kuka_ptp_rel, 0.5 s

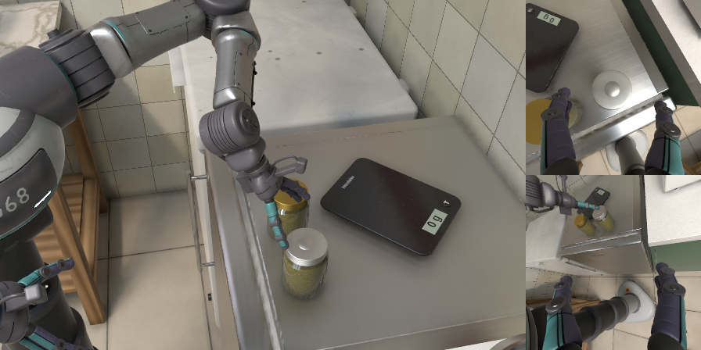R joints 143 49 39 144 104 14 -56, 246 -47 254, 20 71 -67, 73 -56 -38, 83, tips 0 -50 96, 8 49 97, -8 49 97. L joints 120 75 42 135 48 66 -2, 320 272 150, 52 15 -84, 28 -96 1, 83, tips 0 50 96, 8 -49 97, -8 -49 97. Torso joints 412. Camera 584 -201 738, -41 61 -68, 83 56 0

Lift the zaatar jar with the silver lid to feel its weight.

L: PTP_REL {A1 -10.91, A2 -6.63, A3 -2.42, A4 -9.06, A5 -10.05, A6 -9.29, A7 7.98}
